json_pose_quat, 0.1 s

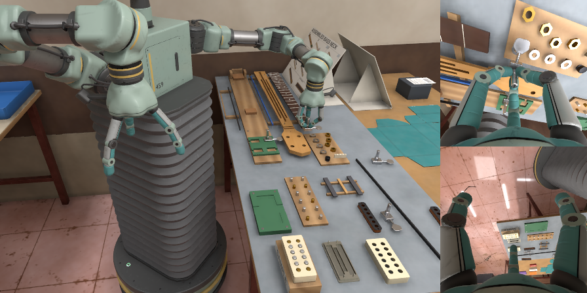R 376 -395 338, 0 0 -100, 0 100 0, 142, tips 0 -82 147, 71 41 147, -71 41 147. L 484 345 72, -5 2 -100, 99 -10 -5, 8, tips 0 12 146, 10 -5 146, -11 -6 146. Base. Camera 831 -778 709, -47 69 -55, 84 55 -2
{"right": {"position": [0.376, -0.395, 0.338], "rotation": [0.001, -0.001, -1.000, 0.000], "gripper": 0.142, "thumb": [0.000, -0.082, 0.147], "index": [0.071, 0.041, 0.147], "middle": [-0.071, 0.041, 0.147]}, "left": {"position": [0.484, 0.345, 0.072], "rotation": [0.022, -0.741, -0.671, 0.011], "gripper": 0.008, "thumb": [0.000, 0.012, 0.146], "index": [0.010, -0.005, 0.146], "middle": [-0.011, -0.006, 0.146]}, "base": [0.000, 0.000, 0.000]}

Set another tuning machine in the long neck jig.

{"right": {"rotation": [0.000, -0.001, -1.000, 0.000]}, "left": {"position": [0.451, 0.271, 0.077], "rotation": [0.032, -0.744, -0.668, 0.019], "gripper": 0.000, "thumb": [0.000, 0.003, 0.141], "index": [-0.003, 0.002, 0.138], "middle": [0.001, 0.001, 0.138]}}
